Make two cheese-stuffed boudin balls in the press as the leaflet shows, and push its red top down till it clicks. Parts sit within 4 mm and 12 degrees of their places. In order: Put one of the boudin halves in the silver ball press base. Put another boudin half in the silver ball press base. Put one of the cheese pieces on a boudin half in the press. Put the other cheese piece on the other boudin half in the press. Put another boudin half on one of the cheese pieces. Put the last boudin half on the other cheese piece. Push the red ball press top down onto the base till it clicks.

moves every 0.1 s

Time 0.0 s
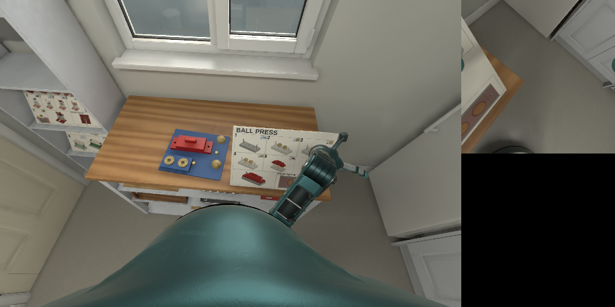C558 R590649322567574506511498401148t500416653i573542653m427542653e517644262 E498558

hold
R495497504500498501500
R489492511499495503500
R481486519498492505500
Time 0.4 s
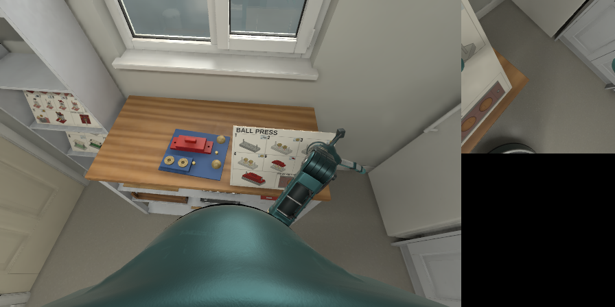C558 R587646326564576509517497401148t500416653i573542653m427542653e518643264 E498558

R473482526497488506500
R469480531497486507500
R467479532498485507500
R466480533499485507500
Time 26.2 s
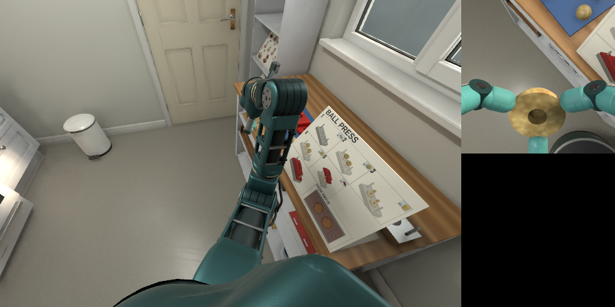C549 R521592367511586550555537425045t500469636i526515636m473515636e517612305 E455549

Ri498497499m502497499 B444497547
Ri498497499m502497499 B449497543
Ri498497499m502497499 B453497540
Ri498497499m502497499 B457498537
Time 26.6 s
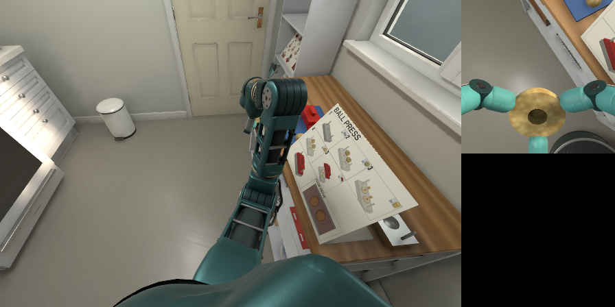C549 R521592367511586550555537425045t500469636i526515636m473515636e517612305 E455549

R500500501i498497499m502497499 B461498531
Ri498497499m502497499 B467498527
Ri498497499m502497499 B472499522
Ri498497499m502497499 B477499516
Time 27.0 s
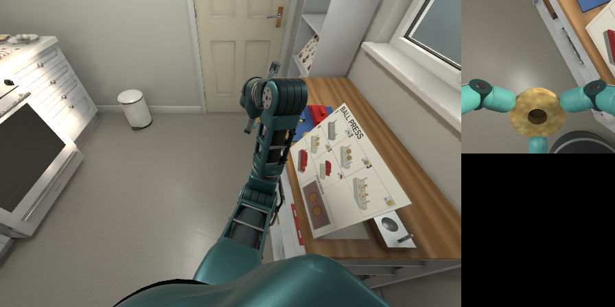C549 R521592367511586550555537425045t500469636i526515636m473515636e517612305 E455549

R500501501i498497499m502497499 B483499512
Ri498497499m502497499 B488499508
Ri498497499m502497499 B494499504
Ri498497499m502497499 B498499499
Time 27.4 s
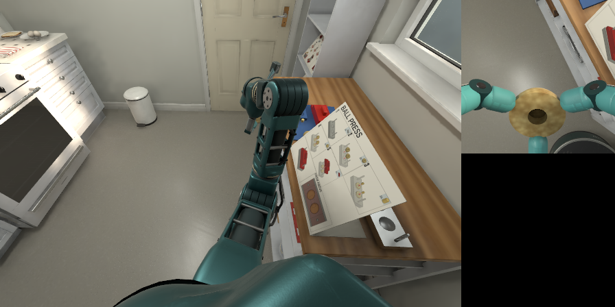C549 R522592367511586550555537425045t500469636i526515636m473515636e517612305 E455549

R499500501i498497499m502497499 B500499492
Ri498497499m502497499 B501499481
Ri498497499m502497499 B501499470
R502500499i498497499m502497499 B500499459
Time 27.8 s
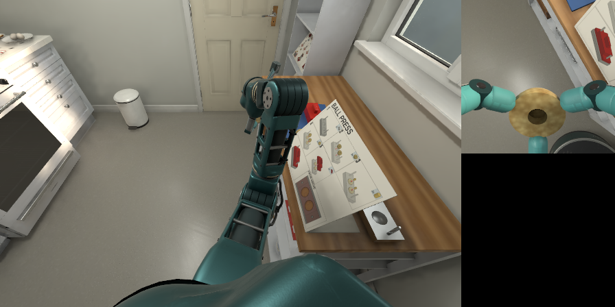C549 R522592367511586550555537425045t500469636i526515636m473515636e517612305 E455549

Ri498497499m502497499 B500499450
Ri498497499m502497499 B500499440
R501499500i498497499m502497499 B499499434
Ri498497499m502497499 B499499429
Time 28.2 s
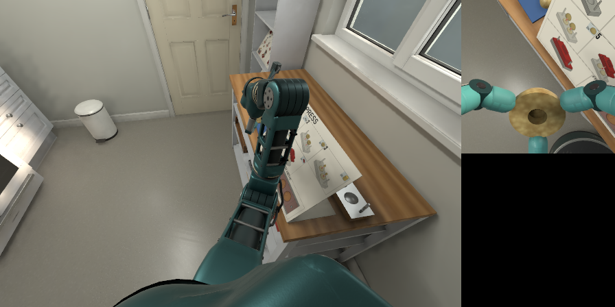C549 R522592367511586550555537425045t500469636i526515636m473515636e517612304 E455549

Ri498497499m502497499 B500499425
Ri498497499m502497499 B500499423
Ri498497499m502497499 B499499422
Ri498497499m502497499 B499499423
